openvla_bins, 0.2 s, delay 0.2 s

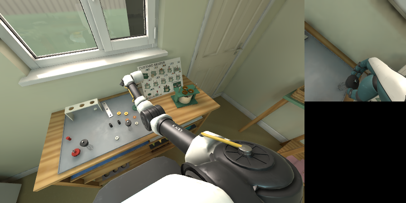R -157 -86 847, 0 67 74, -48 -65 59, 33, tips 15 21 124, 24 70 126, 6 70 126, -10 40 63, -21 39 57. Base. Head -25 48. Camera 1542, 0 -67 -75

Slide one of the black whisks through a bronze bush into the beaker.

128 128 128 128 128 128 48 128 128 128 128 128 128 128 127 127 128 128 126 128 128 126 128 128 128 128 128
